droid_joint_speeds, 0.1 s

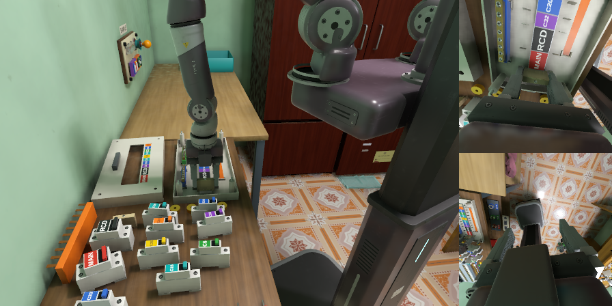R joints -8 10 7 115 0 48 8, 385 -147 371, 0 0 -100, 0 -100 0, 94. L joints 57 43 47 100 0 -9 102, 197 402 40, 0 0 -100, -35 -94 0, 49. Torso joints 829. Base. Camera -372 630 502, 75 -40 -52, -46 -89 2

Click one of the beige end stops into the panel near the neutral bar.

[0.04, -0.03, 0.00, 0.03, 0.01, -0.02, -0.04, 0.00, 0.00, -0.52, -0.03, 0.40, 0.02, 0.04, -0.03, 0.58, -0.001, 0.000, 0.000, 0.00]
